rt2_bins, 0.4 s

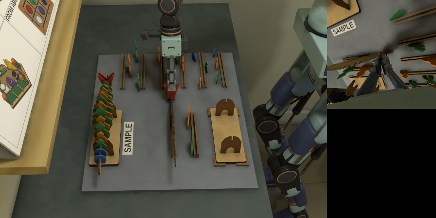R 545 68 85, 1 24 -97, -8 -97 -24, 3. Base. Camera 672 1150 1097, -6 -69 -72, -99 10 -1

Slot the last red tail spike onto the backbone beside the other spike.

0 128 129 124 128 128 128 255 128 128 128
